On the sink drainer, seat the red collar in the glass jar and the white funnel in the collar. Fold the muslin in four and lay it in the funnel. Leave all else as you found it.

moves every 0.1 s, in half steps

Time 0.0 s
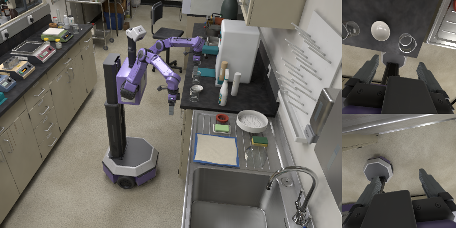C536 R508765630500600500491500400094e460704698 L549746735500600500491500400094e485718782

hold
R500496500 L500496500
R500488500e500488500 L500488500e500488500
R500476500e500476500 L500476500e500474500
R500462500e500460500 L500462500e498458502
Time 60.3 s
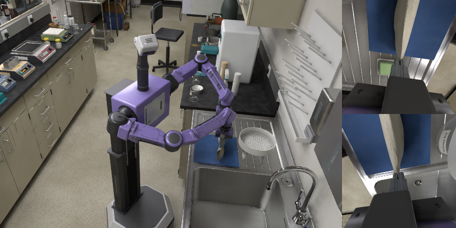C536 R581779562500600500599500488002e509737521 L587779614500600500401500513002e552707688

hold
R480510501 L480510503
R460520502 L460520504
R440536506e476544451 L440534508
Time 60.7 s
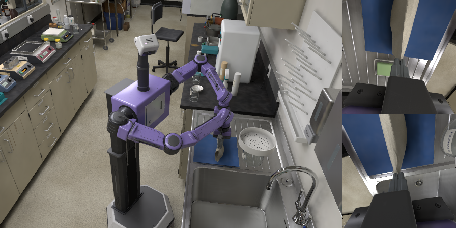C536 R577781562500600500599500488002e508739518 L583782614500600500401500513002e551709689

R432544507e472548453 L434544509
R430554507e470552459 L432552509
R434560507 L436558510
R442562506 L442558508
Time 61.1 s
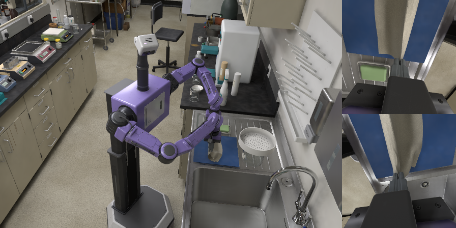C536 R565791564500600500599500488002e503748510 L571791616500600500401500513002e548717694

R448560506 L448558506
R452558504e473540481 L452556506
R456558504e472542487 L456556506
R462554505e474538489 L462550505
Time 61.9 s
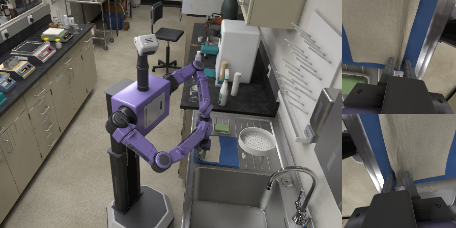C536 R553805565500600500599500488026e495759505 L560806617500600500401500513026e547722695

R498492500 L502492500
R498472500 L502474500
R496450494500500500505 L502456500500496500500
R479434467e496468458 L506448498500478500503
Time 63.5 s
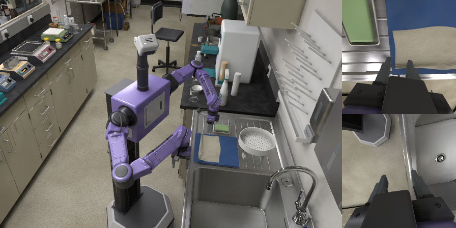C536 R520775513501600500599499489058e455740464 L571793617499600498474498404038e546722696

R493494486500500502503 L514498501498460500500
R498498496 L506498500498478500500
hold
hold
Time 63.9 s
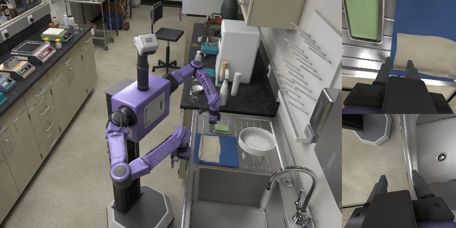C536 R519775513500600500599500489061e454739463 L573793617499600497487497401038e545722696

L500500500
hold
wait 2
L500516496
L500534494
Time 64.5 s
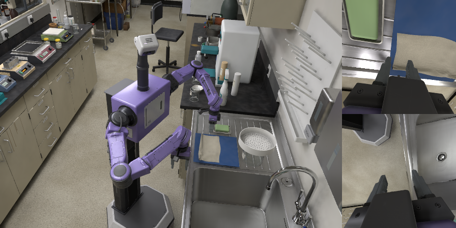C536 R519775513500600500599500489061e454739463 L573793617499600497487497401038e546721696

L500548492
L500550492
L498544494
L498538498
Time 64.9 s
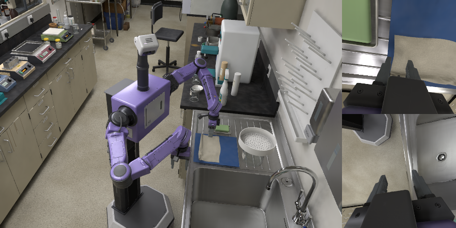C536 R519775512500600500599500489061e454739463 L573802615499600498487498401038e551715691

L500530500
L500526500
L500518500
L500512500500500500497
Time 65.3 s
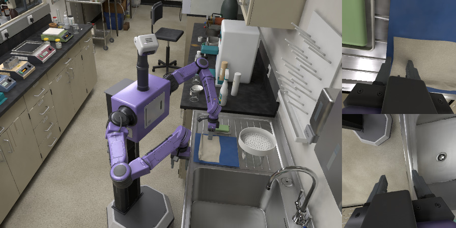C536 R519775513500600500599500489061e454739463 L573807615499600497487497401037e553714689

hold
L500506502500500500488
L500506500
L500506496498500502490
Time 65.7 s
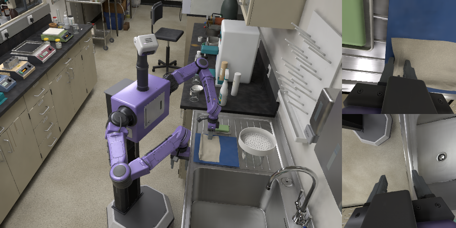C536 R519775512500600500599500489061e454739463 L573807615500600497487497401026e553714689

L500506492496500502500
L498506490494500502492
L498506488494500502500
L499506486492500502500
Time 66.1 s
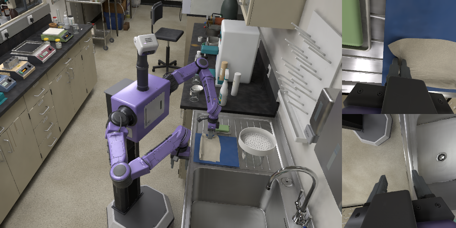C536 R519775513500600500599500489061e454739463 L572807614499600494487494401008e553714689

L499506486
L499504486
hold
hold
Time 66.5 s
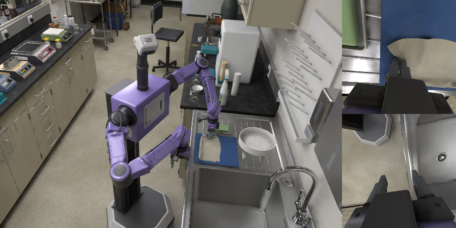C536 R519775513500600500599500489061e454739463 L572807612499600492487491401007e554714688

L500502496
hold
hold
hold
L498486490504500500500
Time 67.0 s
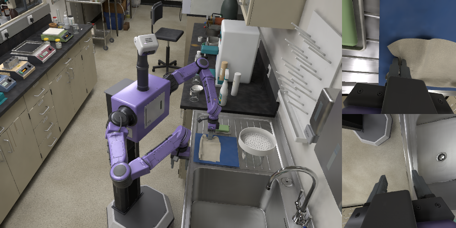C536 R519775513500600500599500489061e454739463 L572807612499600491487491401007e554714688

L499466482508500498500
L497444470514500499495
L495434462518500499500e532438439
L494432456522500497500
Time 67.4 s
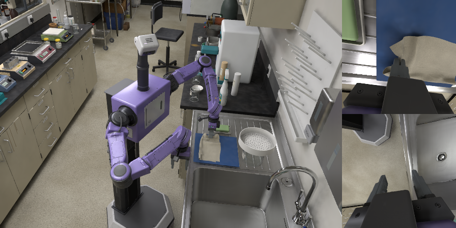C536 R519775512500600500599500489061e454739463 L572799607499600499487498401002e558706681

L494440454524500497500
L494452458522500497500
L495466468518500499500
L497480482
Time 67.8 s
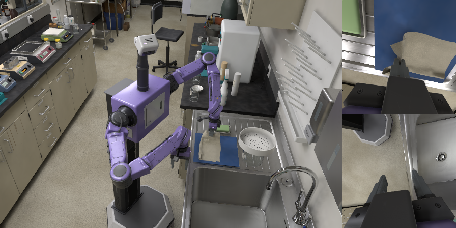C536 R519775512500600500599500489061e454739463 L571789599501599512487513402002e563693665

hold
L500498500
hold
hold
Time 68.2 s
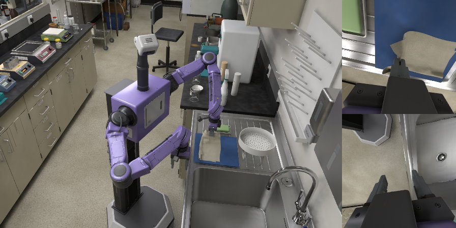C536 R519775513500600500599500489061e454739463 L571788599501599514487514402002e563692664

L497494478508500498500
L494486456516500497500
L493484428526500497500e517468365
L489488414530500497500e510476346
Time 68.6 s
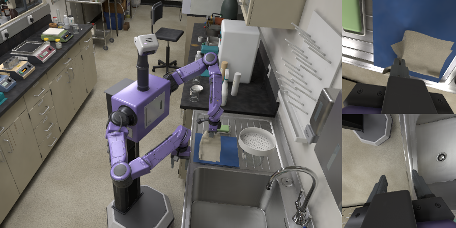C536 R519775513500600500599500489061e454739463 L570786593503597522488522403002e564688651

L488506407530500497500e504496338
L487522411526500495500e496512344
L489542422522500497500e493532364
L491552430516500497500e491544382
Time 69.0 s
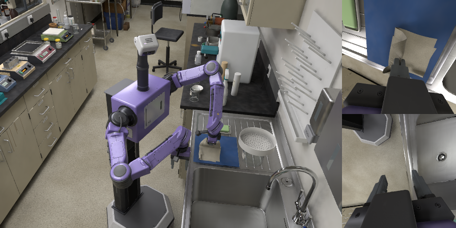C536 R519775512500600500599500489061e454739463 L568789576504592540489540409002e564689622

L490562440510502498500e493554410
L494564448
L495560462496500500500
L499550474490500500516
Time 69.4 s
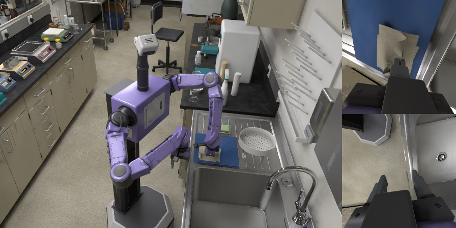C536 R519775512500600500599500489061e454739463 L566801566505590544488544411002e563699608

L501532486480500501500
L500514494472500503500
L500502496468500505500e526494565
L500500496468500505500
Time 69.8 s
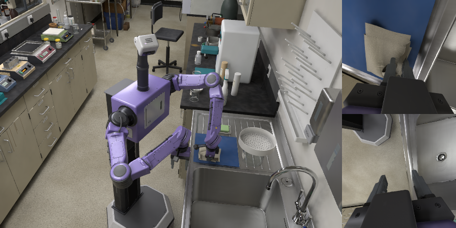C536 R519775512500600500599500489061e454739463 L566804564504595530488530406018e566699613

L499502484470500503500
L497502470474500503500
L494498460478500503500
L493488462480500503500
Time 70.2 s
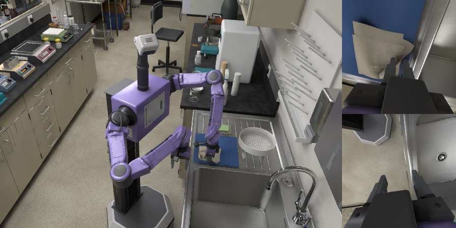C536 R519775513500600500599500489061e454739463 L565805560501599514487514402018e568700619

L497458480484500501500e503486532
L502430508490500502513
L508432552492500502500
L513454591490500502517e501472620
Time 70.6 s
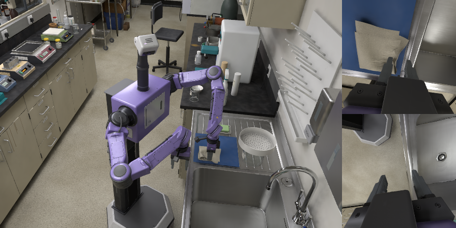C536 R519775512500600500599500489061e454739463 L565795560500600506487506401031e568695628

L516478613488500502500e499490640
L516488613488500502505e493504642
L510494592492500502500e488510616
L507496566494500502500
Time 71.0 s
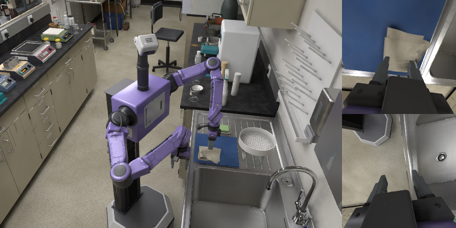C536 R519775513500600500599500489061e454739463 L568792579500600497487497401046e567695652

L503500536
L501500516
hold
hold
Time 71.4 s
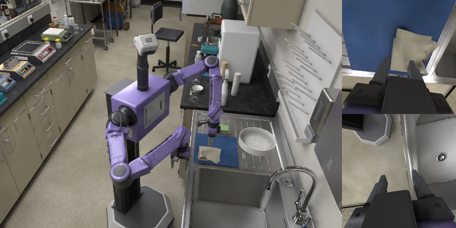C536 R519775512500600500599500489061e454739463 L568792583499600496487496401046e566696659

hold
L500518502
L500538502
L500554504
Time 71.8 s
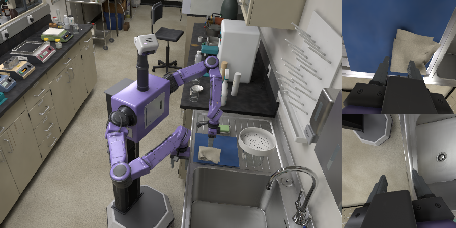C536 R519775513500600500599500489061e454739463 L568794584499600497487496401046e567697658

L500554504
L500548502e511522486
L500540502e510524488
L500534502
